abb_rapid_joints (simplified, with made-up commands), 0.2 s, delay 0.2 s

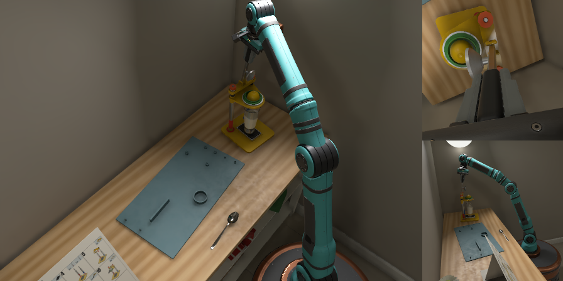R joints 6 17 47 3 108 73, 785 -69 433, 15 3 -99, 97 20 15, 20. Base. Camera -181 640 1347, 56 -31 -77, -49 -87 0
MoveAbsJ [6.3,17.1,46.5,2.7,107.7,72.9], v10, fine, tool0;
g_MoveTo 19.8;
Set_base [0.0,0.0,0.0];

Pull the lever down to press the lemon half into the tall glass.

MoveAbsJ [9.4,4.0,67.9,9.7,81.8,69.6], v500, fine, tool0;
g_MoveTo 0.2;
Set_base [-0.1,-0.1,0.0];
